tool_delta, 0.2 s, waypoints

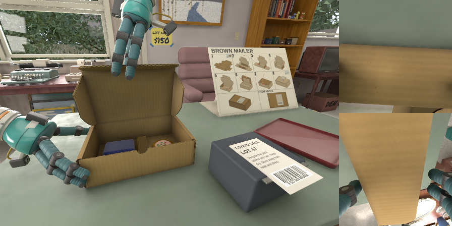R -93 41 310, -24 92 -31, 26 -25 -93, 87, tips 0 -53 145, 12 51 147, -12 51 147. L -181 213 277, 82 54 21, -26 1 97, 126, tips 0 84 140, 12 -80 143, -12 -84 140. Base. Camera 248, 0 39 92, 100 0 0

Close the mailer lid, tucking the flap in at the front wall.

R506515515500500500499t500502501i500500500m500500500 L500500500500501500500t500483508i500524507m500508503 B500500500
